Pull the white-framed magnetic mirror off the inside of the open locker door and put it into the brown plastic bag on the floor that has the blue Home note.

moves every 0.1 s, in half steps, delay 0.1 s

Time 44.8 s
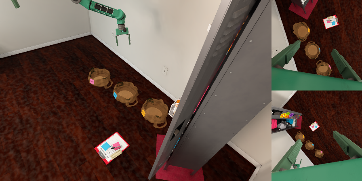C545 R387553392516598492407513465104e346531477 L485686585516594469402511482104e386596613

hold
B503499501
B510498503
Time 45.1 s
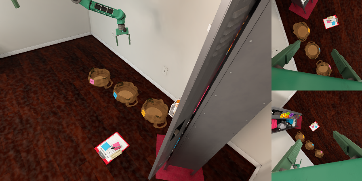C545 R387553392516598492407513465104e346531478 L485686585516594469402511482104e386596613

B520495507
B530493510
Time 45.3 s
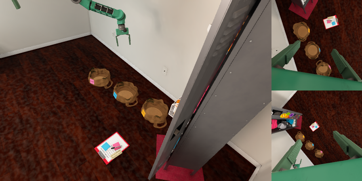C545 R389553390516598492407513465104e347531476 L486686583516594469402511481104e386596612

B539491513
B547489516
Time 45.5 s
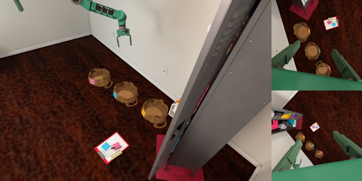C545 R395553384517598492408513463104e351531470 L489686579517594469403511480104e388596606

B555488519
B560487520
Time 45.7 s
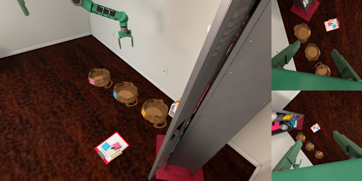C545 R405553375517598493409513461104e358531461 L494686572518594470403511477104e392596598

B565486522
B567485522
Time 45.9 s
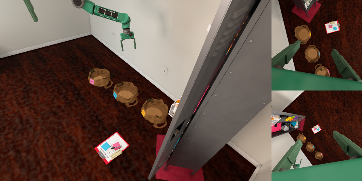C545 R417553364517598493410513458104e367531449 L500686563519594470404511474104e397596587

B568485523
B568485523
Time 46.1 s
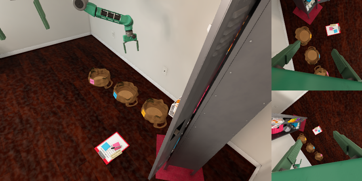C545 R430553352517598494411513455104e378531436 L506686555519594471405511471104e403596575

B565486522
B561486521
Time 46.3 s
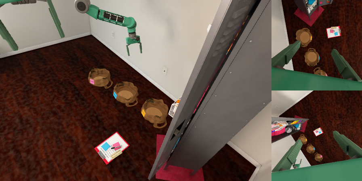C545 R445553341517598494413513452104e389531423 L514686546520594472406511468104e410596562

B557487519
B551488517
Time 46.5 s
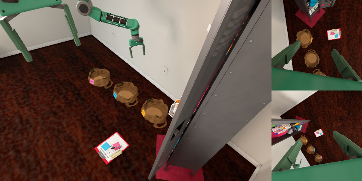C545 R457553332518598495415513450104e400531411 L520686538521594472407511465104e416596552

B543490515
B534492512
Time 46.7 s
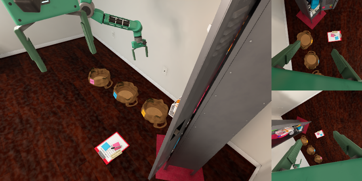C545 R468553324518598495416513447104e409531401 L526686532522594473408511463104e421596542

B524495508
B513497505
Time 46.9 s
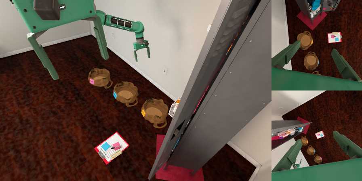C545 R475553319518598496417513446104e416531395 L530686528522594473409511461104e425596536

hold
hold
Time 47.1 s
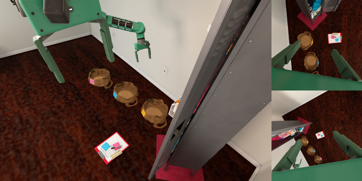C545 R478553318518598496417513446104e419531392 L531686528523594473409511461104e427596534

hold
hold
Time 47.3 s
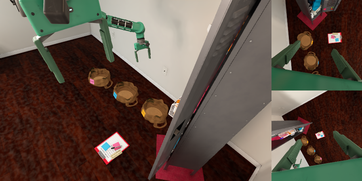C545 R477553318518598496417513446104e419531392 L530686528522594474409511461104e427596534

hold
R511516513496498498460 L503482484500502496460
R524532529492498496460 L508462468499504490460
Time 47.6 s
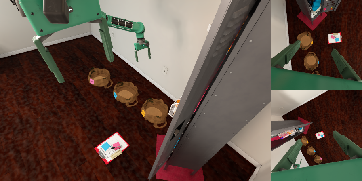C545 R477553318518598496417513446104e419531392 L530686528522594473409511461104e427596534

R535552546490498493460 L511444455499506484460
R543558552488496491500 L513434445497508480500
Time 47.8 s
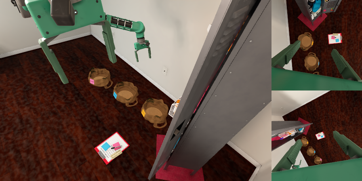C545 R479556321519598494418512445104e419536395 L531682525525593473409513462103e425595535

R551568561484496491460 L514422431497510478460
R556574567483494489460 L516412425495512476467
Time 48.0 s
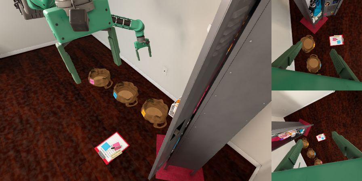C545 R483562326522597490419512443092e419544399 L532676520530591472409519464088e422593537

R558580573483494489460 L518406421495512476500
R558580571483494487460 L516406421495512476500
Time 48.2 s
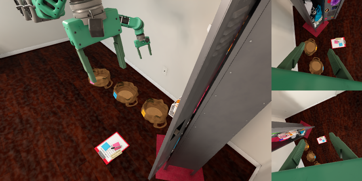C545 R489569332525595484420512441074e418553405 L534668513536588471409526467070e419591542

R560580573483496487460 L517406419495512474500
R560580573483496487460 L517406419495510474500
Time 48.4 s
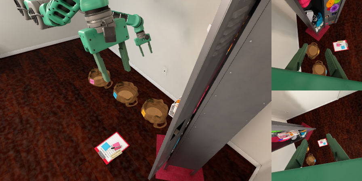C545 R494576339529593479422511439056e417562411 L535659505542585468410533470055e418590547

R560578573485496489460 L517406419495510474500
R560580573484494491462 L517404417495512474500
